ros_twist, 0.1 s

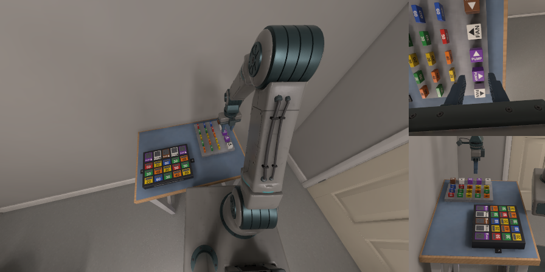R 480 -6 103, 0 0 -100, 19 -98 0, 39. Camera -3 146 710, 59 -3 -81, -5 -100 0

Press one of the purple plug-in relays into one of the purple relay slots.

twist: {linear: {x: -0.002, y: 0.000, z: -0.008}, angular: {x: 0.00, y: 0.00, z: 0.00}}
gripper: {position: 0.039}
